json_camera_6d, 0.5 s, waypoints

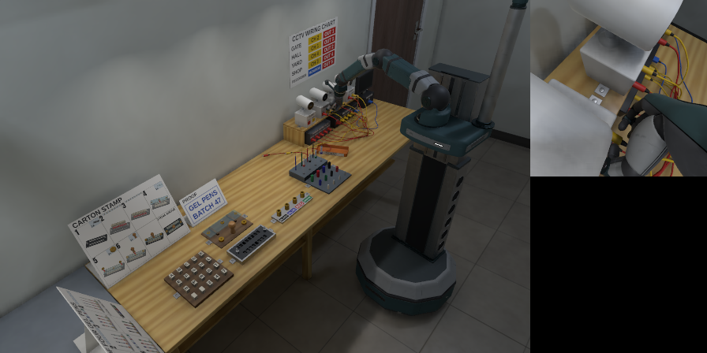R 391 -384 2358, -51 79 32, 62 9 78, 15, tips 17 25 106, 17 67 108, 7 43 68. Base. Camera 1243, -6 -80 -59
{"arm": {"position": [0.391, -0.384, 2.358], "rotation": [-0.591, -0.601, 0.539, 0.623, 0.085, 0.778], "gripper": 0.015, "thumb": [0.017, 0.025, 0.106], "index": [0.017, 0.067, 0.108], "middle": [0.007, 0.043, 0.068]}, "base": [0.000, 0.000, 0.000]}

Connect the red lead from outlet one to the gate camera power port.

{"arm": {"position": [0.402, -0.392, 2.349], "rotation": [-0.580, -0.606, 0.544, 0.630, 0.089, 0.771], "gripper": 0.013, "thumb": [0.017, 0.027, 0.107], "index": [0.017, 0.067, 0.108], "middle": [0.007, 0.044, 0.074]}, "base": [0.000, 0.000, 0.000]}
